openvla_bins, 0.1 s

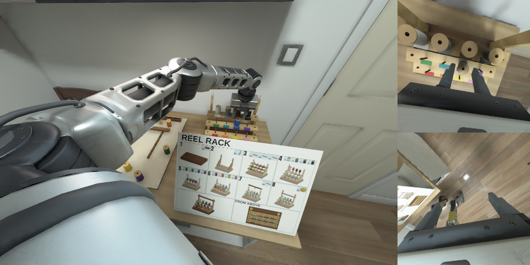R 463 226 184, 0 73 68, 77 44 -47, 110. L 204 -87 670, 5 53 84, 98 12 -13, 40. Base. Head 40 43. Camera 554, 0 -73 -68

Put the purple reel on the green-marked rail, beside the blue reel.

128 128 128 128 128 128 255 123 119 116 128 131 131 106 128 128 128 128 128
